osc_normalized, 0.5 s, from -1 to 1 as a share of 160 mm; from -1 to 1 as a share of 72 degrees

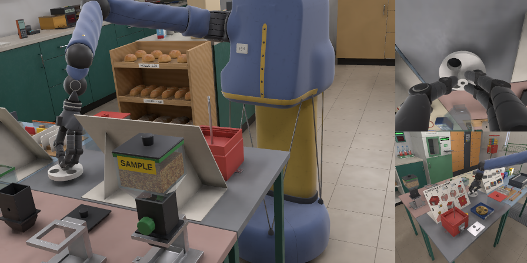R 986 -259 64, 36 -4 -93, 10 99 -1, 12, tips 0 -18 176, 15 16 178, -15 17 178. Base. Camera 1725 965 654, -71 -60 -36, -61 78 -9

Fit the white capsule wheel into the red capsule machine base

[-0.234, 0.121, 0.617, 0.001, 0.007, 0.070, 1.00, 0.000, 0.000, 0.000, 0.000, 0.000, 0.000, 0.000, 0.000, 0.000, 0.000, 0.000, 0.000]
